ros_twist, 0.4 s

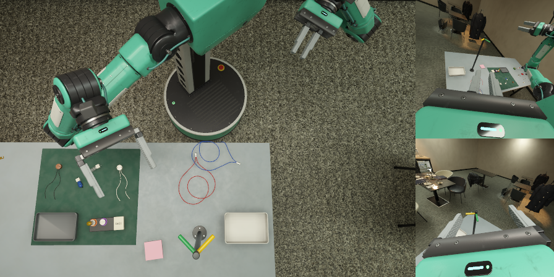R 407 -536 718, 95 -17 -25, -8 -94 34, 110. L 398 11 615, 35 -89 -30, -88 -42 22, 19. Camera 544 -432 1325, -15 13 -98, 62 78 1

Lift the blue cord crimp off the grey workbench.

right_twist: {linear: {x: 0.000, y: -0.001, z: -0.001}, angular: {x: 0.00, y: 0.00, z: 0.00}}
right_gripper: {position: 0.110}
left_twist: {linear: {x: 0.065, y: -0.056, z: -0.172}, angular: {x: 0.22, y: 0.59, z: 0.29}}
left_gripper: {position: 0.019}
